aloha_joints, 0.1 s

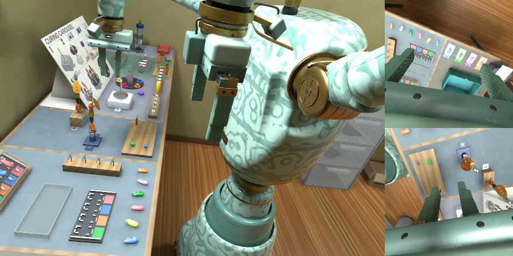R joints 117 25 -105 91 -103 101 -49, 505 -106 262, 0 0 -100, 99 -16 0, 30. L joints 6 129 23 123 164 -101 70, 339 312 382, 0 0 -100, 0 100 0, 110. Torso joints 319. Base. Camera 456 663 578, -24 -81 -53, -97 18 16
[0.107, 2.250, 0.397, 2.146, 2.861, -1.756, 1.226, 1.00, 2.051, 0.439, -1.826, 1.588, -1.806, 1.764, -0.862, 0.28, 0.319, 0.000, 0.000, 0.000]

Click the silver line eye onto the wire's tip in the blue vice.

[0.107, 2.250, 0.397, 2.146, 2.860, -1.755, 1.227, 1.00, 2.059, 0.456, -1.813, 1.658, -1.804, 1.767, -0.810, 0.28, 0.319, 0.000, 0.000, 0.000]
